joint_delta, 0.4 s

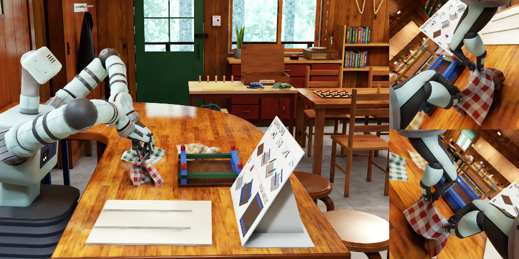R joints 116 55 -88 124 93 -73 108, 458 -16 1097, -3 11 -99, 95 30 1, 0, tips 12 32 105, 19 42 106, 4 48 104. L joints 139 59 -116 129 88 -52 108, 454 62 1097, -2 -10 -99, -97 24 0, 0, tips 13 -34 104, 18 -43 106, 3 -47 104. Torso joints 263. Base. Camera 695 -1695 1626, -3 97 -24, 100 3 0

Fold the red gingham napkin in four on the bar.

R482486480574436478603499t504529486i496478489m500495498 L474485498576401466638500t503474486i497521489m500504498 B500500500
